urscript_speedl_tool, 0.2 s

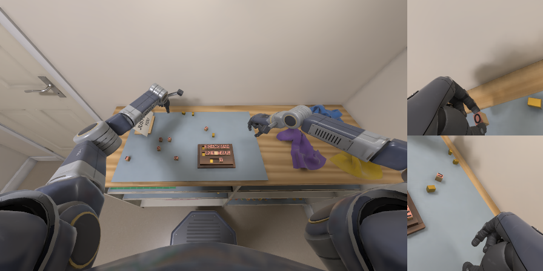R 253 554 416, 0 100 0, -50 0 87, 16, tips 15 25 124, 15 69 125, 6 43 74, -10 40 66, -22 39 60. L -223 592 619, 0 100 0, 29 0 -96, 6, tips 15 -31 124, 15 -61 125, 6 -44 71, -10 -40 63, -21 -39 57. Base. Head 0 54. Camera 664, 0 82 58, 100 0 0

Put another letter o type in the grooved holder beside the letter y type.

speedl(in_tool([0.001, 0.000, -0.002, 0.00, 0.00, 0.00]), a=5) # right
rq_move(213) # right
set_thumb([0.000, 0.000, 0.000]) # right
set_index([0.000, 0.000, 0.000]) # right
set_middle([0.000, 0.000, 0.000]) # right
set_ring([0.000, 0.000, 0.000]) # right
set_little([0.000, 0.000, 0.000]) # right
speedl(in_tool([0.086, 0.196, -0.095, 0.00, 0.00, 0.15]), a=5) # left
rq_move(255) # left
set_thumb([0.001, -0.006, 0.004]) # left
set_index([0.004, 0.008, 0.002]) # left
set_middle([0.000, 0.000, -0.006]) # left
set_ring([0.000, 0.000, -0.011]) # left
set_little([0.002, -0.001, -0.009]) # left
set_base([0.000, 0.000, 0.00])
set_head([0.00, 0.00])
